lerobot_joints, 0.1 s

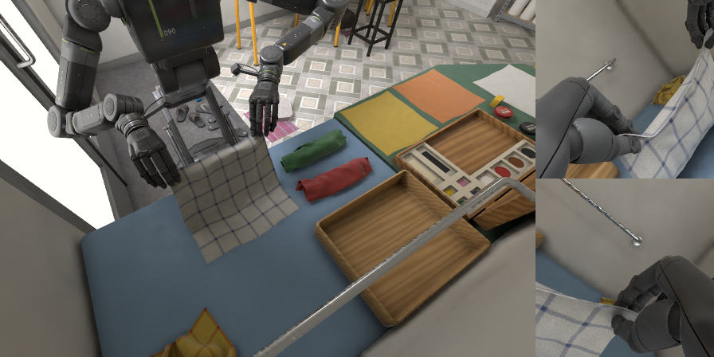R joints 18 40 -21 126 1 -54 42, 530 -223 168, 65 5 -75, 75 6 66, 0, tips 16 41 122, 21 55 125, 4 56 125, -12 52 122, -27 54 109. L joints 76 47 -94 121 -10 -36 88, 497 22 163, 51 -42 -75, -58 48 -66, 0, tips 17 -39 127, 21 -51 126, 4 -46 125, -13 -47 122, -27 -49 109. Torso joints 266. Base. Camera 950 -205 663, -50 28 -82, 52 85 -2
{"right_j1.pos": 18.4, "right_j2.pos": 39.9, "right_j3.pos": -20.7, "right_j4.pos": 126.5, "right_j5.pos": 0.7, "right_j6.pos": -53.6, "right_j7.pos": 42.5, "right_grip.pos": 0, "right_thumb_x.pos": 16.0, "right_thumb_y.pos": 41.0, "right_thumb_z.pos": 122.5, "right_index_x.pos": 21.3, "right_index_y.pos": 55.4, "right_index_z.pos": 124.7, "right_middle_x.pos": 4.1, "right_middle_y.pos": 56.2, "right_middle_z.pos": 124.5, "right_ring_x.pos": -12.4, "right_ring_y.pos": 51.7, "right_ring_z.pos": 121.7, "right_little_x.pos": -27.2, "right_little_y.pos": 53.9, "right_little_z.pos": 109.4, "left_j1.pos": 76.4, "left_j2.pos": 47.2, "left_j3.pos": -94.5, "left_j4.pos": 121.1, "left_j5.pos": -10.4, "left_j6.pos": -35.9, "left_j7.pos": 87.9, "left_grip.pos": 0, "left_thumb_x.pos": 16.7, "left_thumb_y.pos": -38.5, "left_thumb_z.pos": 126.6, "left_index_x.pos": 21.5, "left_index_y.pos": -51.4, "left_index_z.pos": 125.9, "left_middle_x.pos": 4.4, "left_middle_y.pos": -46.2, "left_middle_z.pos": 124.5, "left_ring_x.pos": -12.6, "left_ring_y.pos": -47.3, "left_ring_z.pos": 121.7, "left_little_x.pos": -27.3, "left_little_y.pos": -49.0, "left_little_z.pos": 109.4, "t1.pos": 265.6, "forward.pos": 0.0, "left.pos": 0.0, "turn_left.pos": 0.0}

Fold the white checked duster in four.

{"right_j1.pos": 26.1, "right_j2.pos": 42.3, "right_j3.pos": -22.1, "right_j4.pos": 123.7, "right_j5.pos": 9.9, "right_j6.pos": -53.8, "right_j7.pos": 39.6, "right_grip.pos": 0, "right_thumb_x.pos": 15.8, "right_thumb_y.pos": 46.7, "right_thumb_z.pos": 120.4, "right_index_x.pos": 20.9, "right_index_y.pos": 52.3, "right_index_z.pos": 123.3, "right_middle_x.pos": 4.2, "right_middle_y.pos": 54.7, "right_middle_z.pos": 123.9, "right_ring_x.pos": -12.4, "right_ring_y.pos": 52.5, "right_ring_z.pos": 121.7, "right_little_x.pos": -27.4, "right_little_y.pos": 54.7, "right_little_z.pos": 109.4, "left_j1.pos": 82.4, "left_j2.pos": 46.6, "left_j3.pos": -95.3, "left_j4.pos": 122.0, "left_j5.pos": -3.1, "left_j6.pos": -38.4, "left_j7.pos": 86.3, "left_grip.pos": 1, "left_thumb_x.pos": 15.8, "left_thumb_y.pos": -52.7, "left_thumb_z.pos": 122.6, "left_index_x.pos": 20.5, "left_index_y.pos": -43.6, "left_index_z.pos": 123.0, "left_middle_x.pos": 4.6, "left_middle_y.pos": -44.8, "left_middle_z.pos": 123.9, "left_ring_x.pos": -12.6, "left_ring_y.pos": -47.7, "left_ring_z.pos": 121.8, "left_little_x.pos": -27.2, "left_little_y.pos": -49.0, "left_little_z.pos": 109.4, "t1.pos": 264.5, "forward.pos": 0.1, "left.pos": 0.0, "turn_left.pos": 0.0}
